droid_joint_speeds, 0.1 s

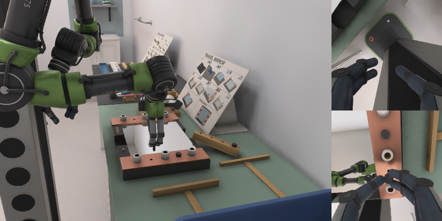R joints -5 -29 125 39 -90 98, 274 -135 104, 0 -1 -100, -1 -100 1, 7, tips 0 -12 145, 12 12 146, -12 13 146. L joints -99 -32 134 24 -72 139, 6 2 151, 4 0 -100, -75 -66 -3, 33, tips 0 25 145, 12 -24 147, -12 -24 146. Torso joints 717. Base. Camera 90 -871 505, 27 89 -37, 96 -28 3

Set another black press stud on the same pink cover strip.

[0.01, -0.02, -0.10, 0.00, 0.09, -0.09, 1.00, 0.000, 0.000, 0.000, 0.000, 0.000, 0.000, 0.000, 0.000, 0.000, -0.01, 0.00, 0.00, 0.00, 0.00, 0.01, 0.74, 0.000, 0.000, 0.000, 0.000, 0.000, 0.000, 0.000, 0.000, 0.000, 0.000, 0.000, 0.000, 0.00]
